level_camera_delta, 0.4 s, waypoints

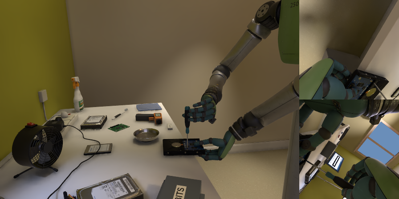R 127 232 676, -91 9 -41, 41 -2 -91, 13, tips 14 30 126, 21 58 124, 4 58 124, -12 66 122, -27 70 109. L 166 369 704, -96 6 29, -1 -98 18, 10, tips 16 -31 126, 22 -57 124, 4 -54 121, -12 -53 120, -28 -62 109. Camera 373, -1 24 97, 100 4 0

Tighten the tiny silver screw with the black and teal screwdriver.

R498503502500481499487t503528490i499487495m501488494r500500501l500500500 L500502500500500500490t499478493i500508497m501505497r500500500l500499500
